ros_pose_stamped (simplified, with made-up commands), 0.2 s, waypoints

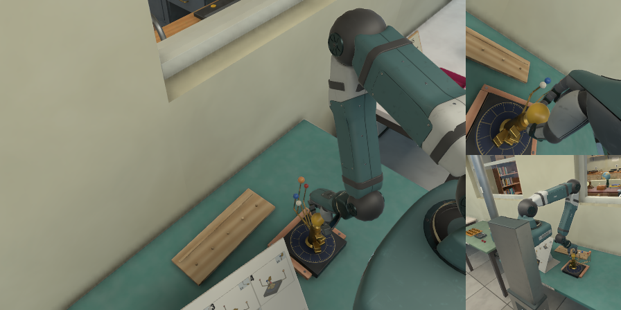R 358 -95 155, 0 0 -100, 94 -35 0, 21, tips 15 21 124, 15 68 125, 6 45 63. Base. Camera 94 458 1062, 49 -46 -74, -71 -71 -3
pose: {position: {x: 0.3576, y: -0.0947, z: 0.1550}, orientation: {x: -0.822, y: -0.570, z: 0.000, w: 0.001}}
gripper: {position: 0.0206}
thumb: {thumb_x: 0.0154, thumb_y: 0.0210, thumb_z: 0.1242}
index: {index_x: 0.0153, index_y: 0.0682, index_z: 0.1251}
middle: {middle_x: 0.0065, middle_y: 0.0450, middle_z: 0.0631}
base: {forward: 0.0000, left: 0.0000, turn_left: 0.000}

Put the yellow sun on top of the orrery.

pose: {position: {x: 0.3585, y: -0.0948, z: 0.1510}, orientation: {x: -0.822, y: -0.570, z: 0.000, w: 0.001}}
gripper: {position: 0.0057}
thumb: {thumb_x: 0.0169, thumb_y: 0.0370, thumb_z: 0.1210}
index: {index_x: 0.0170, index_y: 0.0539, index_z: 0.1210}
base: {forward: 0.0002, left: 0.0000, turn_left: 0.000}
